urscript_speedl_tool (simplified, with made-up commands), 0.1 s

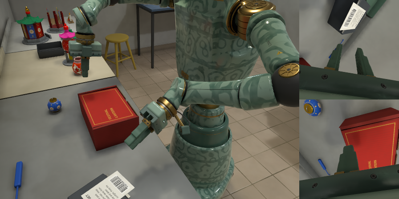R -250 404 795, -12 98 -17, 91 18 39, 0. L -53 455 470, -70 46 -54, -14 -84 -52, 30. Base. Camera 599, 0 55 83, 100 0 0

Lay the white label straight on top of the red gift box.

right: speedl(in_tool([0.000, 0.000, 0.000, 0.00, 0.00, 0.00]), a=5)
right: rq_move(255)
left: speedl(in_tool([0.099, 0.013, -0.018, -0.75, 0.05, 0.77]), a=5)
left: rq_move(185)
set_base([0.000, 0.000, 0.00])
